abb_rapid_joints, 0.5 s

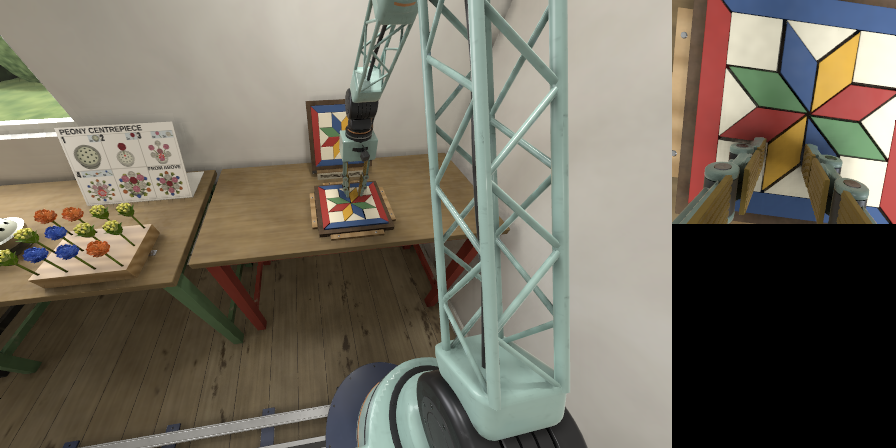R joints -2 37 107 0 36 2, 768 27 52, 0 0 -100, 0 100 0, 43. Torso joints 25. Base. Camera 58 199 652, 66 -9 -75, -13 -99 0
MoveAbsJ [-2.1,36.9,107.3,0.1,35.6,2.1], vmax, fine, tool0;
g_MoveTo 43.5;
Set_torso [24.9];
Set_base [0.0,0.0,0.0];

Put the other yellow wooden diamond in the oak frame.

MoveAbsJ [-2.3,33.1,106.6,0.1,40.0,2.3], vmax, fine, tool0;
g_MoveTo 85.4;
Set_base [0.0,-0.1,0.0];
